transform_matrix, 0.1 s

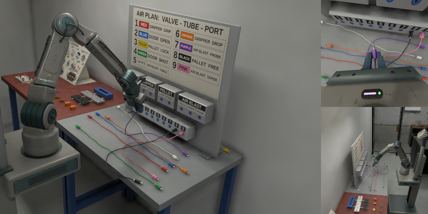R 563 -52 1033, 49 11 -86, 21 -98 -1, 15. Base. Camera -425 -1118 1686, 67 62 -40, 70 -71 8
matrix: 0.846 0.212 0.489 0.563 0.178 -0.977 0.114 -0.052 0.503 -0.009 -0.865 1.033; gripper: 0.015
base: 0.000 0.000 0.000

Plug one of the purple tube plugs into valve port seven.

matrix: 0.863 0.100 0.496 0.566 0.085 -0.995 0.051 -0.107 0.498 -0.002 -0.867 1.018; gripper: 0.000
